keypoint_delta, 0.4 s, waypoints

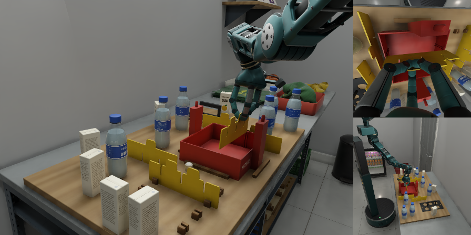R 219 270 821, -15 97 -18, -90 -21 -38, 0, tips 0 -5 152, 5 3 151, -9 5 151. Base. Camera 434, 1 32 95, 100 -3 0

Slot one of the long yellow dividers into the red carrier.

R495565495548509524468497490t500531475i465480464m536480466
